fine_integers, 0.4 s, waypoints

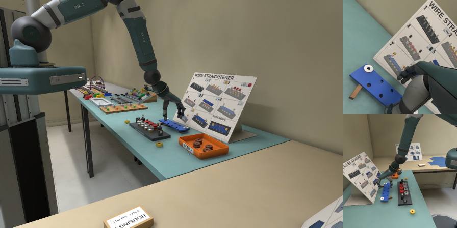R 482 356 57, 2 1 -100, 78 63 2, 65, tips 15 7 125, 24 87 125, 6 87 125. Base. Camera 631 -688 331, -14 96 -24, 99 15 0
48200,35638,5686,13454,28251,183,6487,1489,688,12459,2360,8675,12537,635,8673,12529,0,0,0

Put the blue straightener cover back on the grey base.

48178,35557,2306,13456,28226,203,6533,1504,641,12458,2372,8704,12541,638,8694,12528,-9,0,-3
